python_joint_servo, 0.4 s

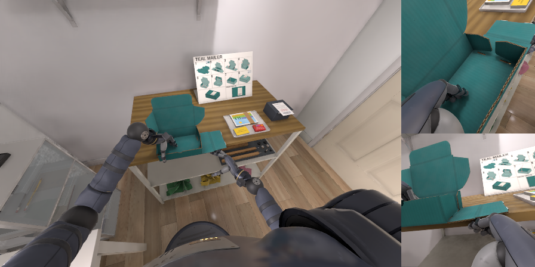R joints -23 13 1 101 104 -26 -47, 430 -164 781, 41 75 -52, 89 -21 40, 96, tips 15 -12 123, 21 104 125, 4 106 125, -13 107 121, -28 104 102. L joints 34 18 -39 96 41 -84 16, 507 43 852, -28 -7 -96, -83 52 21, 96, tips 15 8 122, 21 -104 125, 4 -107 125, -12 -107 121, -28 -105 102. Torso joints 716. Base. Head -14 50. Camera 120 -19 1423, 63 -16 -76, -24 -97 0
right.servo_j([-0.401, 0.230, 0.016, 1.763, 1.815, -0.459, -0.816])
right.gripper.move(0.096)
right.move_thumb(0.015, -0.012, 0.123)
right.move_index(0.021, 0.104, 0.125)
right.move_middle(0.004, 0.106, 0.125)
right.move_ring(-0.013, 0.107, 0.121)
right.move_little(-0.028, 0.104, 0.102)
left.servo_j([0.589, 0.312, -0.681, 1.679, 0.718, -1.466, 0.286])
left.gripper.move(0.096)
left.move_thumb(0.015, 0.008, 0.122)
left.move_index(0.021, -0.104, 0.125)
left.move_middle(0.004, -0.107, 0.125)
left.move_ring(-0.012, -0.107, 0.121)
left.move_little(-0.028, -0.105, 0.102)
torso.move(0.716)
base.move(0.000, 0.000, 0.000)
head.move(-0.244, 0.872)

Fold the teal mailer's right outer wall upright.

right.servo_j([-0.388, 0.417, -0.084, 1.943, 1.381, -0.358, -0.126])
right.move_thumb(0.016, -0.012, 0.123)
right.move_index(0.021, 0.106, 0.124)
right.move_middle(0.003, 0.107, 0.125)
left.servo_j([0.600, 0.297, -0.691, 1.616, 0.735, -1.482, 0.271])
left.move_thumb(0.014, 0.008, 0.123)
left.move_index(0.021, -0.106, 0.125)
left.move_middle(0.000, -0.122, 0.122)
